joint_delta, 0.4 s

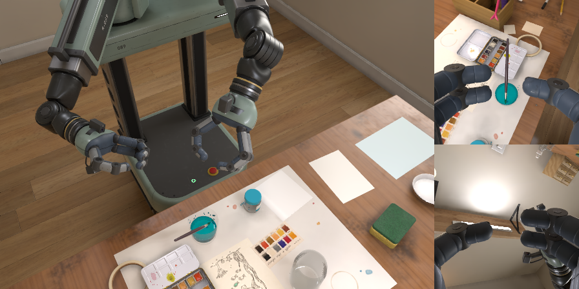R joints 41 69 17 99 -68 129, 576 -336 227, 90 43 0, -38 79 -48, 26, tips 0 -22 129, 12 21 131, -12 21 130. L joints -22 90 143 38 -54 35, 658 -211 235, 35 -69 -63, -90 -44 -2, 28, tips 0 24 130, 12 -22 131, -12 -22 131. Torso joints 627. Camera 1035 -422 798, -56 33 -76, 51 86 0

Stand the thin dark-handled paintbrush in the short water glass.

done
